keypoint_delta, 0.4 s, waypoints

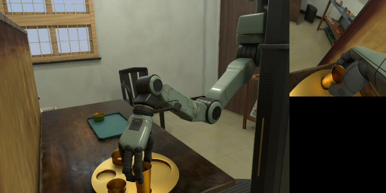R -29 381 581, 0 100 0, -44 0 -90, 45, tips 19 22 149, 31 87 150, 7 86 150, -13 52 67. Base. Camera 1185, -1 25 97, 100 5 0

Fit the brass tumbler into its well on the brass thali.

R500500504493501486506501513t500511498i498494499m500495498r500500500 B500500500
